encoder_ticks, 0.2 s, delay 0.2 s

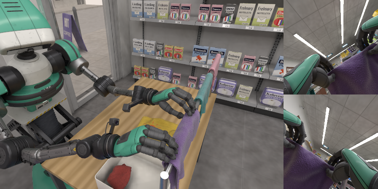R joints 68 15 -26 66 1 -9 30, 833 -140 314, 91 21 -37, 36 9 93, 15, tips 16 34 123, 21 64 125, 4 65 125, -13 63 122, -27 63 109. L joints 71 -1 -27 59 -34 -14 55, 834 16 314, 90 -21 -38, -37 8 -92, 13, tips 16 -36 122, 21 -63 125, 5 -64 124, -12 -63 122, -28 -62 109. Torso joints 172. Base. Camera 904 -418 666, -40 74 -55, 89 46 -2
2820,2222,1750,2801,2060,1947,2389,15,16,34,123,21,64,125,4,65,125,-13,63,122,-27,63,109,2858,2041,1735,2714,1656,1888,2679,13,16,-36,122,21,-63,125,5,-64,124,-12,-63,122,-28,-62,109,172,0,0,2048

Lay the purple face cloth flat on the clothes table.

2815,2223,1752,2812,2059,1940,2389,0,16,40,121,21,59,124,4,62,125,-12,60,122,-27,62,109,2854,2047,1728,2728,1667,1879,2675,0,16,-42,121,21,-59,124,5,-63,124,-12,-59,122,-28,-61,109,172,0,0,2048
